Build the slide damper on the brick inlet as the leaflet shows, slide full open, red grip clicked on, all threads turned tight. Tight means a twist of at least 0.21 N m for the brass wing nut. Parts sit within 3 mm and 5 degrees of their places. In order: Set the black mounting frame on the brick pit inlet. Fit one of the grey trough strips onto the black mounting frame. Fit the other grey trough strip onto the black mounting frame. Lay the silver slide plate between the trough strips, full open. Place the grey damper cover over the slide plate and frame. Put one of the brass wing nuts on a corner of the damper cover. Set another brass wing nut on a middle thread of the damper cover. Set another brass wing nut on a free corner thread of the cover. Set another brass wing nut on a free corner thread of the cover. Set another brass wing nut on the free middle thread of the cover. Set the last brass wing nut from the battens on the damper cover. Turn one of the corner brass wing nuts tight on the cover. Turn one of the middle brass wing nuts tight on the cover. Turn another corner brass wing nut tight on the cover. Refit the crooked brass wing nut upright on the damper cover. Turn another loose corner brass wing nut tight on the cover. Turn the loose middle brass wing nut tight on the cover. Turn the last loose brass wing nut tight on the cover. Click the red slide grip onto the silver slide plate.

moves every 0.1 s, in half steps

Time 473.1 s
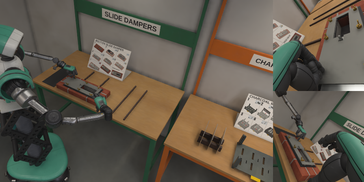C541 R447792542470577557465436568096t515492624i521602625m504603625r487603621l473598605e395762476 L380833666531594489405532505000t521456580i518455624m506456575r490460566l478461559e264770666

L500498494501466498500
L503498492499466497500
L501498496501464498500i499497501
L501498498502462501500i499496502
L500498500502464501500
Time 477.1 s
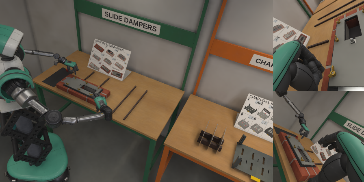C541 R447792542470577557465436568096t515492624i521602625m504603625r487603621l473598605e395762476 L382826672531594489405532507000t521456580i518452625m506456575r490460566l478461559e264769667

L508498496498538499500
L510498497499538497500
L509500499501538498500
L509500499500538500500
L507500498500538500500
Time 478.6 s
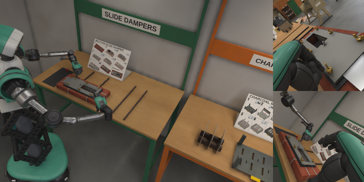C541 R447792542470577557465436568096t515492624i521602625m504603625r487603621l473598605e395762476 L386832670513594468441534574000t521456580i518452625m506456575r490460566l478461559e300778663

hold
hold
L500500500
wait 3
L499498497
L498498493
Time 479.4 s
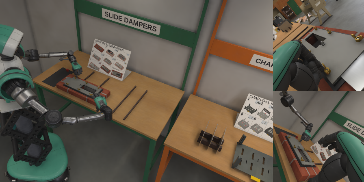C541 R447792542470577557465436568096t515492624i521602625m504603625r487603621l473598605e395762476 L386833669514594468441533574000t521456580i518452625m506456575r490460566l478461559e299778663

L497500490
L493500489
L491500489i499499500
L489500488
L489500490
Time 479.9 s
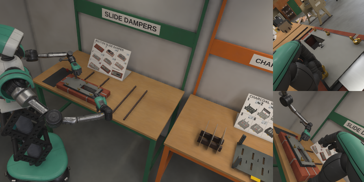C541 R447792542470577557465436568096t515492624i521602625m504603625r487603621l473598605e395762476 L385833667514594468441533574000t521456580i517452624m506456575r490460566l478461559e296779663

L486500491i500501500
L486500493i500501500
L486500497
L485502499
L485500501i500503499
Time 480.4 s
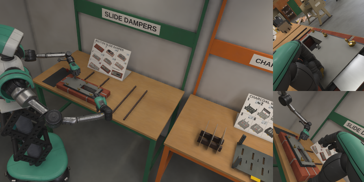C541 R447792542470577557465436568096t515492624i521602625m504603625r487603621l473598605e395762476 L382833666514594468441534574000t521456580i517450625m506456575r490460566l478461559e292779663

L486500504
L487500508i500504499
L489500509
L490500511i501505498
L491500514e497492509
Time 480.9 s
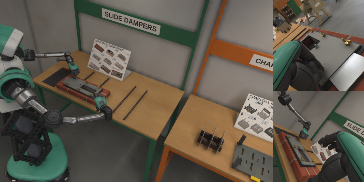C541 R447792542470577557465436568096t515492624i521602625m504603625r487603621l473598605e395762476 L379833667514594468441534574000t521456580i517451625m506456575r490460566l478461559e290779664

L493500514
L495500515i500502499
L499498516i500502499
L501498515
hold
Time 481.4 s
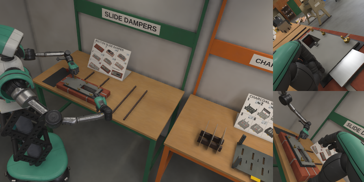C541 R447791542470577557465436568096t515492624i521602625m504603625r487603621l473598605e395762476 L378833670513594468441533574000t521457581i518456623m506456575r490460566l478461559e291778665

Li499496501
hold
Li499495502
L502500501
L501500498
L501500492
L505500487i499495502
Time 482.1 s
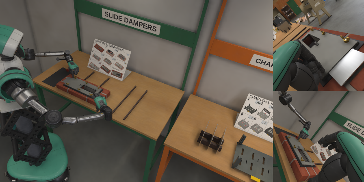C541 R447791542470577557465436568096t515492624i521602625m504603625r487603621l473598605e395762476 L378833670513594468441533574000t521456580i518456623m506456575r490460566l478461559e290778665

L507498486i499494502
Li499498501
Li500501500
hold
hold
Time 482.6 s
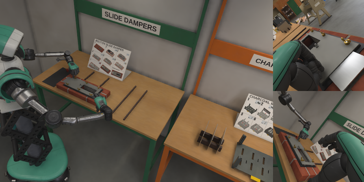C541 R447792542470577557465436568096t515492624i521602625m504603625r487603621l473598605e395762476 L379833668514594468441533574000t521456580i517452624m506456575r490460566l478461559e290778665

hold
hold
L499500504500492500500
L497500508500484500500
L499500510500478500500
